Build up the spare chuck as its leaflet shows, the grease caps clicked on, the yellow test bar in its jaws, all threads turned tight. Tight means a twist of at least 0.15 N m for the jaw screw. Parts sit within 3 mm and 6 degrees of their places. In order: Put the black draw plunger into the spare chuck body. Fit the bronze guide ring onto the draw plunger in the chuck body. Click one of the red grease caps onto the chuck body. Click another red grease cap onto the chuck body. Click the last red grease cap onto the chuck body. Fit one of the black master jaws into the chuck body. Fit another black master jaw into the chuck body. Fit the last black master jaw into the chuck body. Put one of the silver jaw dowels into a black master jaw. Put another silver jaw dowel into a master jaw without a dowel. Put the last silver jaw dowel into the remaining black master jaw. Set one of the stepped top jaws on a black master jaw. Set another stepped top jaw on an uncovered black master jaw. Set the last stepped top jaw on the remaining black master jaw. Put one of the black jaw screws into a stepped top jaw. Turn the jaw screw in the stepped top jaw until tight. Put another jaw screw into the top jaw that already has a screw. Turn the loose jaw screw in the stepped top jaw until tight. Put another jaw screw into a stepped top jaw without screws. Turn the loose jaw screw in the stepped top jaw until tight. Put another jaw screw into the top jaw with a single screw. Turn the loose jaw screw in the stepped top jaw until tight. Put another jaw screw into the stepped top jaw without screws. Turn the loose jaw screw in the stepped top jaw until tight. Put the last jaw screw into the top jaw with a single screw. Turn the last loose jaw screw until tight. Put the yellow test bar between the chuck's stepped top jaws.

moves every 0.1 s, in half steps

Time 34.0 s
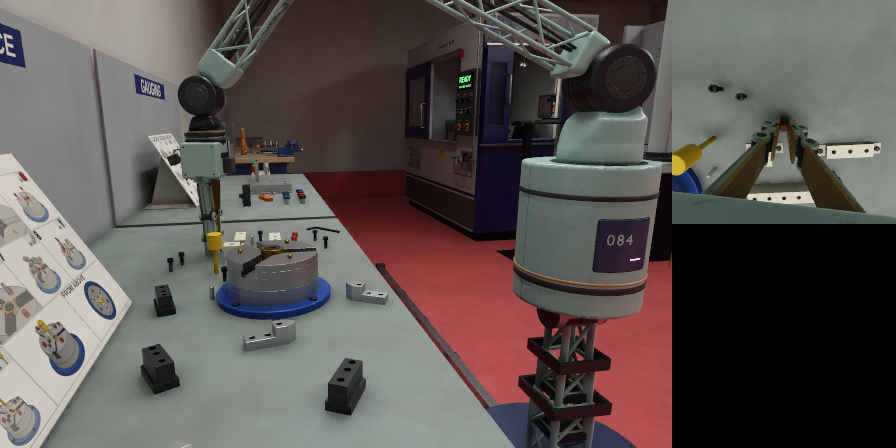C513 R428570510500600500503500600015e510401511

hold
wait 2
R500486500
R503468499
R511440489
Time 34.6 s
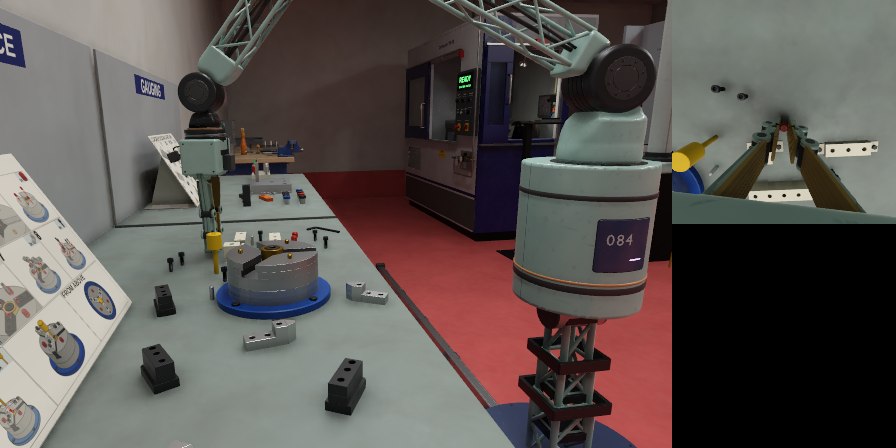C513 R428568510500600500503500600014e511399511

R522422477
R538414459
R553422443
R563440428
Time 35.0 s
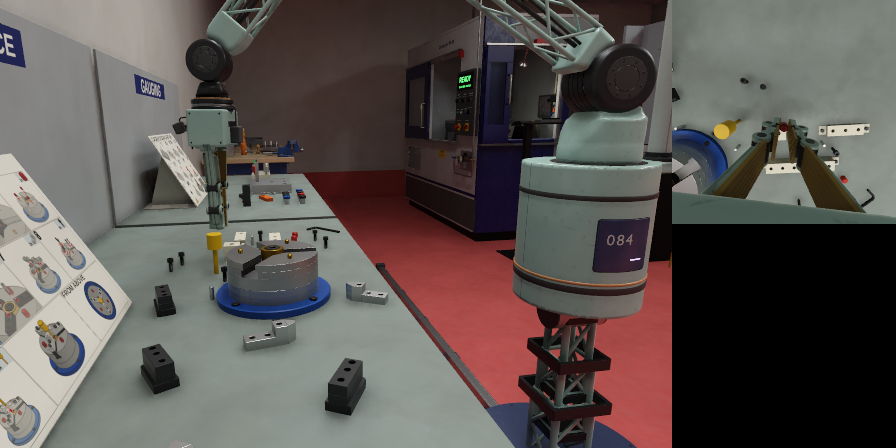C513 R435551503498600500503500600014e521384507

R570452422
R574466417
R576476416
R579484415
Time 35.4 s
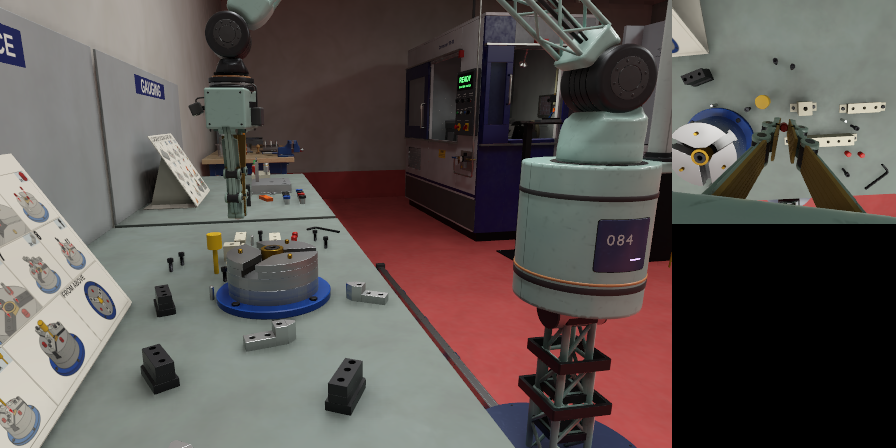C513 R450543486498600500503500600014e531372497

R577490414
R579496415
R577500414
R576508418
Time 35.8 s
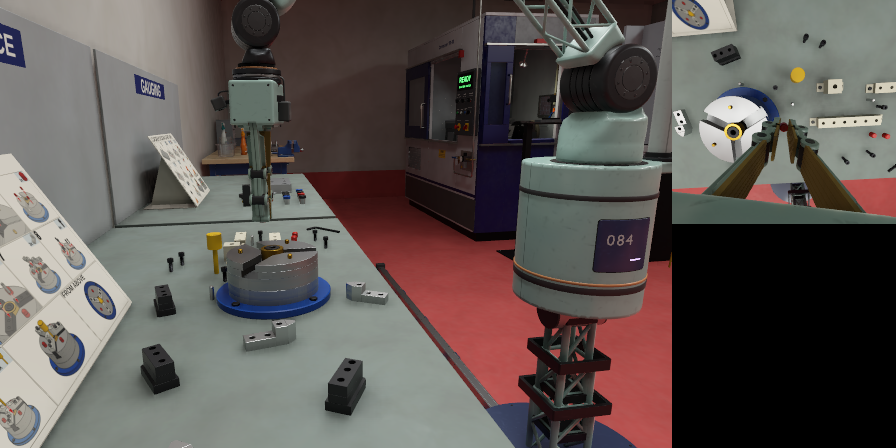C513 R466542469499600501503499600014e539366486

R568512426
R549516448
R528516468
R512512485
